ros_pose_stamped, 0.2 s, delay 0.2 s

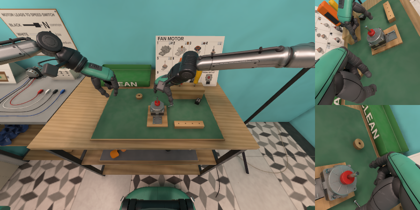R 523 -25 105, 5 -8 -100, 73 68 -1, 67, tips 15 -9 123, 15 103 125, 6 43 74, -10 40 66, -21 39 59. L 486 200 154, 0 0 -100, -26 97 0, 7, tips 15 -31 125, 16 -62 126, 7 -44 74, -10 -40 66, -22 -39 60. Base. Head 0 39. Camera 149 0 453, 67 0 -74, 0 -100 0
right_pose: {position: {x: 0.5230, y: -0.0249, z: 0.1048}, orientation: {x: 0.398, y: 0.916, z: -0.024, w: 0.039}}
right_gripper: {position: 0.0675}
right_thumb: {thumb_x: 0.0154, thumb_y: -0.0093, thumb_z: 0.1234}
right_index: {index_x: 0.0152, index_y: 0.1029, index_z: 0.1246}
right_middle: {middle_x: 0.0065, middle_y: 0.0435, middle_z: 0.0743}
right_ring: {ring_x: -0.0096, ring_y: 0.0403, ring_z: 0.0663}
right_little: {little_x: -0.0213, little_y: 0.0390, little_z: 0.0595}
left_pose: {position: {x: 0.4862, y: 0.1996, z: 0.1538}, orientation: {x: -0.131, y: 0.991, z: -0.001, w: 0.001}}
left_gripper: {position: 0.0066}
left_thumb: {thumb_x: 0.0150, thumb_y: -0.0313, thumb_z: 0.1245}
left_index: {index_x: 0.0157, index_y: -0.0619, index_z: 0.1257}
left_middle: {middle_x: 0.0066, middle_y: -0.0438, middle_z: 0.0744}
left_ring: {ring_x: -0.0102, ring_y: -0.0404, ring_z: 0.0659}
left_little: {little_x: -0.0217, little_y: -0.0393, little_z: 0.0596}
base: {forward: 0.0000, left: 0.0000, turn_left: 0.000}
head: {pan: 0.002, tilt: 0.682}

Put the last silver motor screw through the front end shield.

right_pose: {position: {x: 0.5262, y: -0.0342, z: 0.0941}, orientation: {x: 0.418, y: 0.907, z: -0.022, w: 0.032}}
right_gripper: {position: 0.0352}
right_thumb: {thumb_x: 0.0164, thumb_y: 0.0155, thumb_z: 0.1066}
right_index: {index_x: 0.0152, index_y: 0.0837, index_z: 0.1159}
right_middle: {middle_x: 0.0065, middle_y: 0.0435, middle_z: 0.0740}
right_ring: {ring_x: -0.0096, ring_y: 0.0404, ring_z: 0.0660}
right_little: {little_x: -0.0215, little_y: 0.0390, little_z: 0.0595}
left_gripper: {position: 0.0069}
left_thumb: {thumb_x: 0.0155, thumb_y: -0.0308, thumb_z: 0.1244}
left_index: {index_x: 0.0156, index_y: -0.0619, index_z: 0.1257}
left_middle: {middle_x: 0.0065, middle_y: -0.0438, middle_z: 0.0737}
left_ring: {ring_x: -0.0102, ring_y: -0.0403, ring_z: 0.0659}
left_little: {little_x: -0.0215, little_y: -0.0393, little_z: 0.0597}
base: {forward: -0.0001, left: 0.0000, turn_left: 0.000}
